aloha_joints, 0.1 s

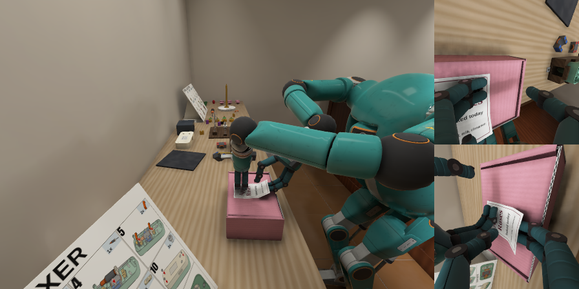R joints 121 8 -85 79 -123 82 95, 521 199 115, 63 5 -77, -76 -10 -64, 28, tips 0 -22 145, 12 24 147, -12 21 147. L joints 95 61 -67 78 -67 72 -56, 593 143 108, 0 -50 -87, 0 -87 50, 60, tips 0 39 137, 12 -38 139, -12 -39 140. Torso joints 417. Base. Camera 620 730 479, 8 -91 -40, -100 -7 -3
[1.666, 1.066, -1.163, 1.361, -1.162, 1.249, -0.974, 0.48, 0.000, 0.039, 0.137, 0.012, -0.038, 0.139, -0.012, -0.039, 0.140, 2.104, 0.132, -1.480, 1.373, -2.149, 1.439, 1.660, 0.22, 0.000, -0.022, 0.145, 0.012, 0.024, 0.147, -0.012, 0.021, 0.147, 0.417, 0.000, 0.000, 0.000]

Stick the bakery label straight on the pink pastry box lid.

[1.644, 1.088, -1.152, 1.352, -1.143, 1.261, -1.012, 0.49, 0.000, 0.039, 0.137, 0.012, -0.040, 0.140, -0.012, -0.038, 0.139, 2.104, 0.131, -1.480, 1.370, -2.149, 1.438, 1.658, 0.22, 0.000, -0.022, 0.145, 0.012, 0.023, 0.148, -0.012, 0.021, 0.146, 0.417, 0.000, 0.000, 0.000]
